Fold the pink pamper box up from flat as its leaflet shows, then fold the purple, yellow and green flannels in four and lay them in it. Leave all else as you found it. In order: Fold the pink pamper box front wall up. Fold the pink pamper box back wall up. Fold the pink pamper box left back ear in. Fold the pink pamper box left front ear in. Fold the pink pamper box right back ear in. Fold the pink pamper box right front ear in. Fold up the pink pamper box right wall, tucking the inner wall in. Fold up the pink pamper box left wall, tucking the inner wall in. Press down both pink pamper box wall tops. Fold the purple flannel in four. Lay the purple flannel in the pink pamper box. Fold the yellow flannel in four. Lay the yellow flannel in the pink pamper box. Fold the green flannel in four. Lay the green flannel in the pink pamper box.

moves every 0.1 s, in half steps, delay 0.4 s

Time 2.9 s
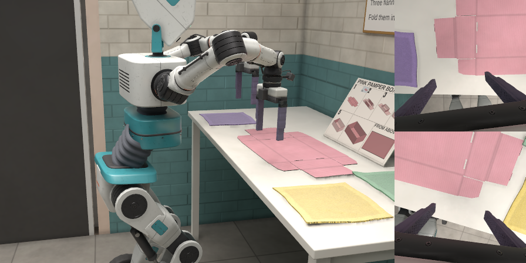C516 R565606611500600500538500408128e523525551 L554595706500600500538500408128e496539753

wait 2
R498500504503502501500
R494500509507506503500
R490500514510510505500e493502493
R487498520516514507500e490502492
R484496527520518509500e487504487
R480494532524520511500e486508485
R480490539527524513500e484512482
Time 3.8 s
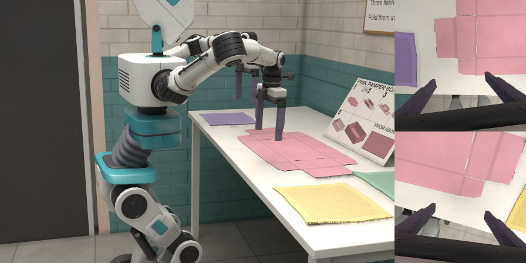C516 R564606613498600505534505406128e522526550 L554595706500600500538500408128e496539753

R479484546531530516500e482514478
R481476552535534518500e483518477
R484468557539536520500e481520477
R488458564544538524500e481524477
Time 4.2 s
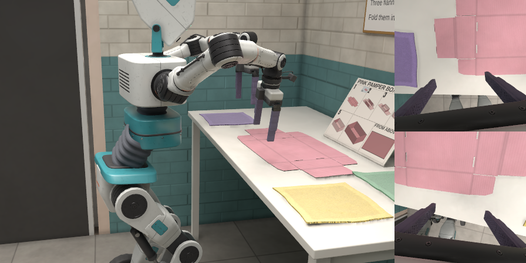C516 R560605619493598520521521404128e520526548 L554595706500600500538500408128e496539753

R494446565547542530500e480528475
R500436564550544535500e482532476
R511424562552546538500e482536476
R521414555554546544500e486540478
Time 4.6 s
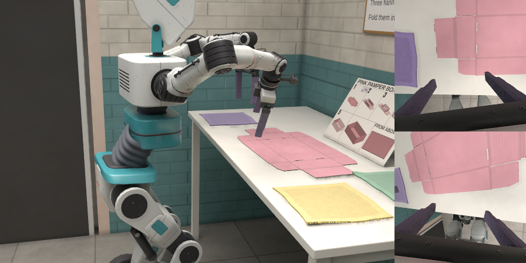C516 R556599631488586549490548413128e516530543 L554595706500600500538500408128e496539753

R530408547555546550500e490544480
R542404537558546555500e491546482
R551404525560544562500
R560408512560542569500
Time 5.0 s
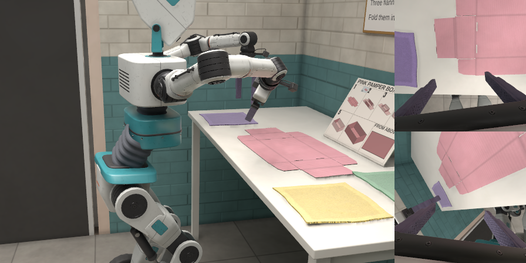C516 R558581646491553584442567453128e511539536 L554595706500600500538500408128e496539753

R568420502558538574500
R575436495557534580500
R577456492554528586500
R576478493552522590500
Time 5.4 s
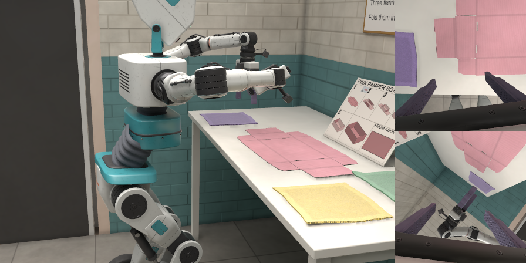C516 R569560652509511599408538504128e509549533 L554595706500600500538500408128e496539753

R571502500550518594500
R560528512546512599500e529550512 Le500502500
R543548527541506602500e535540518
R528568548537500611500e544534524
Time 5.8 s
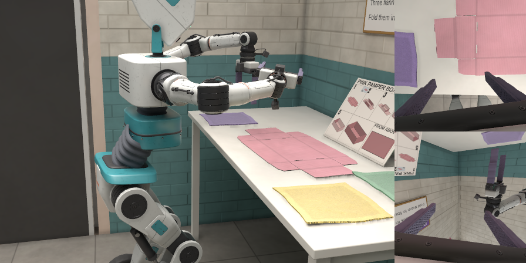C516 R585550651533485593410467527128e512560533 L554595706500600500538500408128e496539753

R503584562529494610500e543528527
R482592568521492612500e544518529
R469600567511492616500e545508531
R469594552501500610500e545500533
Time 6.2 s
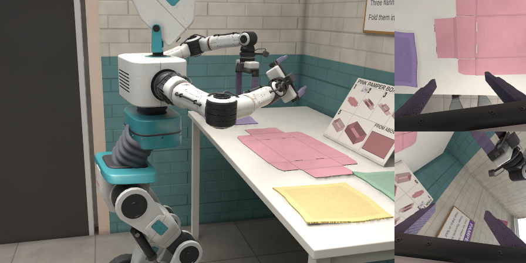C516 R594558656548489587455412513128e517567535 L554595706500600500538500408128e497539753

R474582530493508601500e540494534
R482568509488518590500e533484526
R483558496485524581500e530478526
R483550487482528573500e528478525
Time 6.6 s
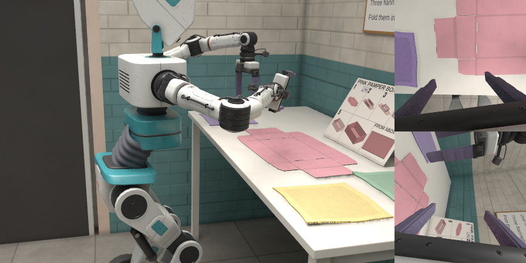C516 R589581671539523589547412502128e530572544 L554595706500600500538500408128e497539753

R478542481479530568500e525476522
R476536473477532564500e525474525
R474530467475536558500e522470524 Le500498500
R474522462474538552500e519466523 Le500498500
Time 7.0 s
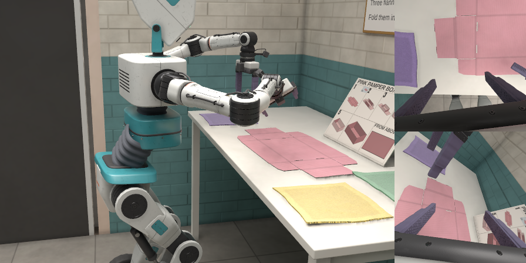C516 R585594671528555579591458497128e536568550 L554595706500600500538500408128e497539753

R475516457472540546500e517466523
R476510454471540540500e515464524
R476502451472538534500e511464521
R476496451473538529500e509470518
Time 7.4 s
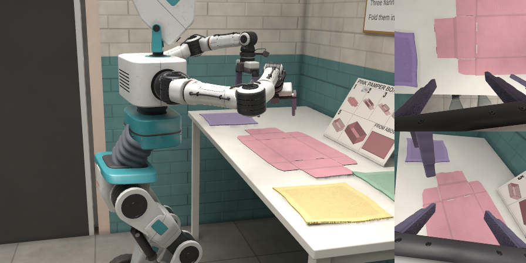C516 R579601664517578560597499474128e541561555 L554595706500600500538500408128e497539753

R479492452473538524500e509472518
R482490452473536521500e506468517
R481488455476534518500e503472512
R482484457477532512500e502476511
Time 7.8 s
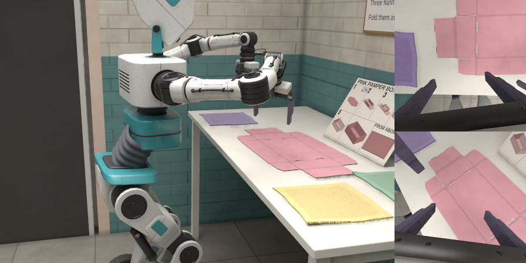C516 R574602653509592537582514445128e543554559 L554595706500600500538500408128e496539753

R486484459478528509500e502472515
R488484465481524507500
R489484471485520507500
R491486475487518506500
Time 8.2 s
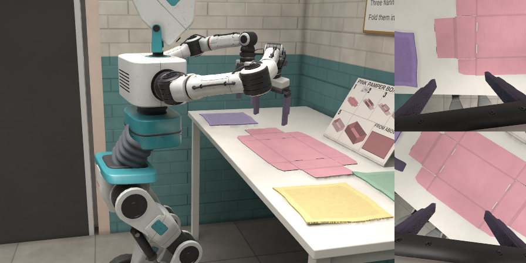C516 R571599644504598520565512425128e544549561 L554595706500600500538500408128e497539753

R494490480488514503500
R496492486491510501500
R496494490496506500500
R497498495498502501500
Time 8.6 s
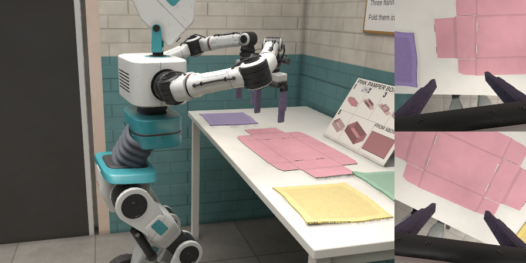C516 R568596637501600506550505413128e544544563 L554595706500600500538500408128e497539753

R500500500
hold
hold
R500500500
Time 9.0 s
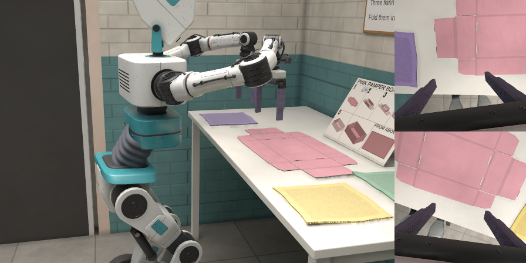C516 R567594634500600500544500410128e544543564 L554595706500600500538500408128e497539753

B500500497
B500500490
B500500479
R501500497 B500500469
L501500497 B500500459
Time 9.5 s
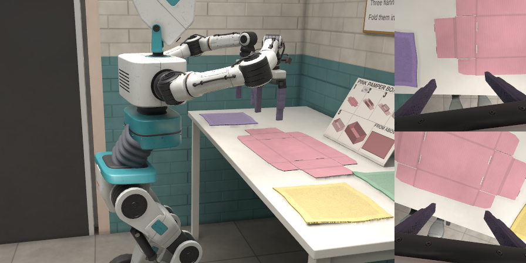C516 R567594634500600500544500410128e544543564 L554595706500600500538500408128e497539753

R499500498 B500500451
B500500443
B500500437
B500500431
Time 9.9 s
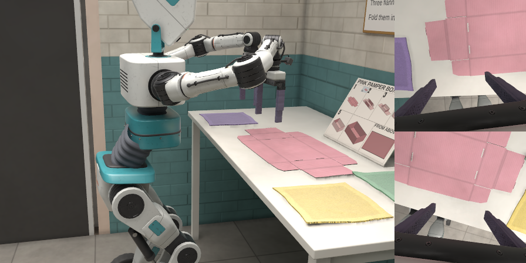C516 R565594623500600500535500406128e535543555 L558595696500600500530500404128e506539748

R499500498 B500500427
L501500497 B500500424
B500500422
B500500422
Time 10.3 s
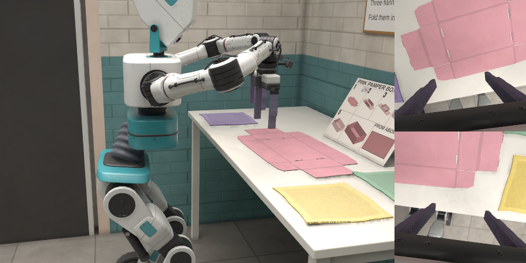C516 R558594603500600500519500402128e520543544 L564595677500600500513500401128e518539739

B500500424
B500500427
B500500431
B500500436
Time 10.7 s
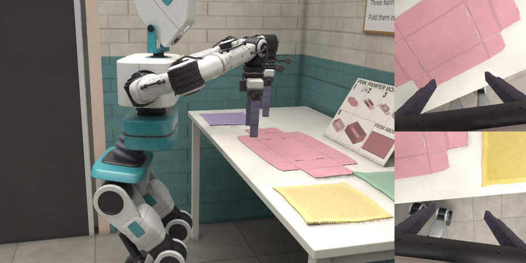C516 R543594578500600500495500400128e492543529 L566595647500600500490500401128e536539719

B500500442
L501500502 B500500450
B500500458
R503500501 L501500502 B500500467
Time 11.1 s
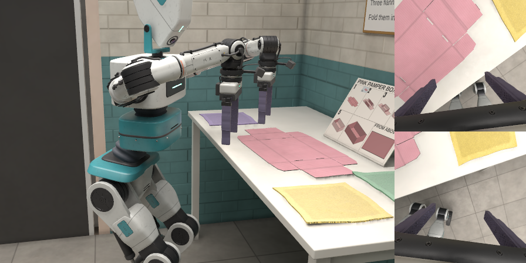C516 R523594558500600500473500404128e463543522 L561595621500600500468500405128e548539697

B500500478
R501500502 L501500502 B500500488
R501500502 L502500503 B501500499
B503500510
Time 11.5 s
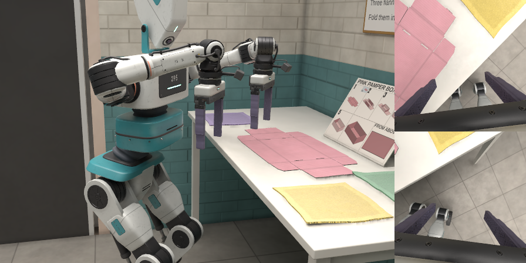C516 R507594547500600500458500409128e438543521 L555595603500600500453500412128e554539677

R503500501 B507500522
B511500533
R503500501 B515501543
L501500502 B518501553
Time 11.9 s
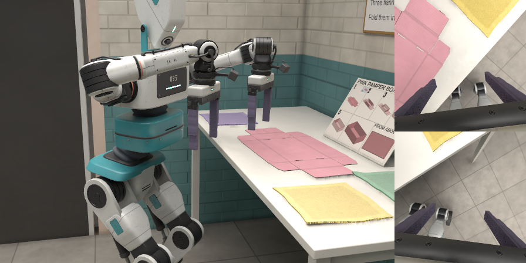C516 R507594546500600500458500409128e438543521 L555595602500600500452500412128e555539677

B520501561
R501500502 L501500502 B522501567
R501500502 B524502571
B525502574
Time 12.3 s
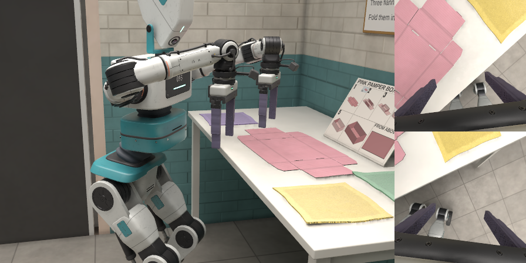C516 R523594551500600500468500405128e453543519 L564595612500600500462500407128e557539684

B525502576
R500500500 B524502575
B523501571
B522501566
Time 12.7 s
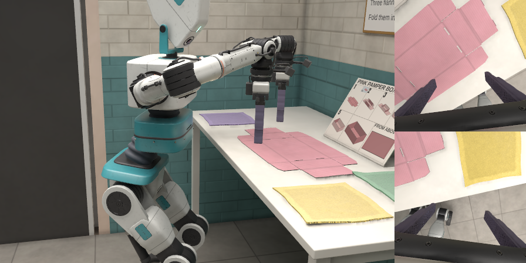C516 R552594566500600500488500401128e490543519 L580595634500600500482500402128e557539703

B520501560
B517501552
B514501543
B511501533
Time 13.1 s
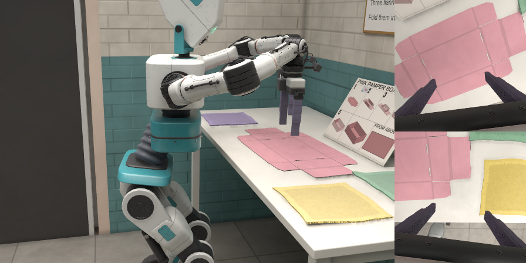C516 R579594589500600500511500401128e530543529 L591595661500600500505500400128e553539723

R499500498 L499500498 B507500521
B503500509
R498500497 L500500496
hold
